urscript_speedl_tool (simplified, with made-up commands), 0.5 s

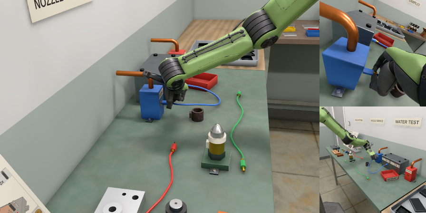R 13 514 1016, -18 97 16, 40 -8 91, 0, tips 14 38 105, 19 56 108, 7 45 63, -10 43 56. Base. Camera 1417, -2 45 89, 100 5 0

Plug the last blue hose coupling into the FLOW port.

speedl(in_tool([0.013, 0.008, 0.010, 0.00, -0.02, 0.00]), a=5)
rq_move(255)
set_thumb([0.000, 0.000, 0.000])
set_index([0.000, 0.000, 0.000])
set_middle([0.000, 0.000, 0.000])
set_ring([0.000, 0.000, 0.000])
set_base([0.000, 0.000, 0.002])
